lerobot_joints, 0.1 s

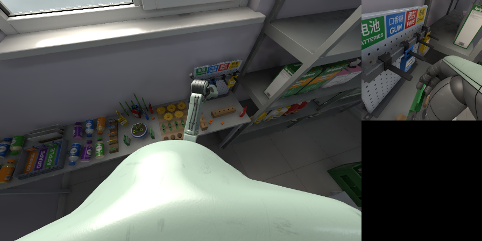R joints 21 20 112 -18 -96 55, 627 -248 1045, 32 12 -94, 24 -97 -4, 48, tips 20 21 149, 31 89 150, 8 88 150, -14 48 78. Torso joints 716. Base. Camera 97 -10 1679, 49 -7 -87, -14 -99 0
{"j1.pos": 20.6, "j2.pos": 19.8, "j3.pos": 111.9, "j4.pos": -18.4, "j5.pos": -96.0, "j6.pos": 54.6, "grip.pos": 42, "thumb_x.pos": 19.7, "thumb_y.pos": 21.4, "thumb_z.pos": 149.2, "index_x.pos": 31.0, "index_y.pos": 88.6, "index_z.pos": 150.2, "middle_x.pos": 7.9, "middle_y.pos": 88.2, "middle_z.pos": 150.4, "ring_x.pos": -13.6, "ring_y.pos": 48.1, "ring_z.pos": 78.5, "t1.pos": 715.5, "forward.pos": 0.0, "left.pos": 0.0, "turn_left.pos": 0.0}

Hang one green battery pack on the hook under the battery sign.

{"j1.pos": 19.7, "j2.pos": 22.2, "j3.pos": 108.1, "j4.pos": -23.9, "j5.pos": -95.3, "j6.pos": 59.1, "grip.pos": 39, "thumb_x.pos": 19.2, "thumb_y.pos": 23.4, "thumb_z.pos": 148.9, "index_x.pos": 30.6, "index_y.pos": 87.3, "index_z.pos": 150.0, "middle_x.pos": 7.9, "middle_y.pos": 87.3, "middle_z.pos": 150.2, "ring_x.pos": -13.7, "ring_y.pos": 48.1, "ring_z.pos": 78.5, "t1.pos": 715.5, "forward.pos": -0.1, "left.pos": 0.0, "turn_left.pos": 0.0}
